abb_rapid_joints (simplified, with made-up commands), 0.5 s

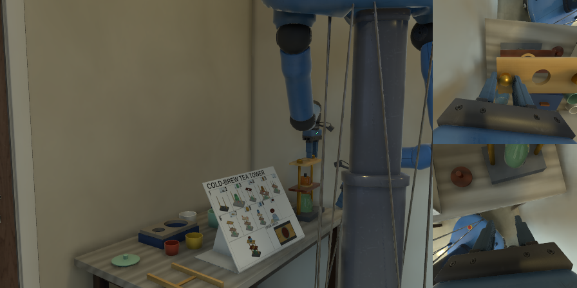R joints -36 -19 102 0 -57 160, 348 -21 115, 36 26 -89, 80 -58 16, 44. L joints -16 33 70 0 -103 67, 607 69 271, 0 0 -100, -78 63 0, 35. Torso joints 838. Base. Camera -1254 347 531, 99 9 -11, 9 -100 0
T_ROB_R: MoveAbsJ [-36.0,-18.6,102.3,-0.1,-56.9,159.9], v10, fine, tool0;
T_ROB_R: g_MoveTo 43.7;
T_ROB_L: MoveAbsJ [-15.5,33.2,70.0,0.0,-103.3,66.7], v10, fine, tool0;
T_ROB_L: g_MoveTo 34.9;
Set_torso [837.5];
Set_base [0.0,0.0,0.0];

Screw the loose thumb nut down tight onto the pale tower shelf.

T_ROB_L: MoveAbsJ [-15.5,33.2,70.1,0.1,-103.4,114.7], v10, fine, tool0;
T_ROB_L: g_MoveTo 13.9;
Set_base [-0.1,0.0,0.0];
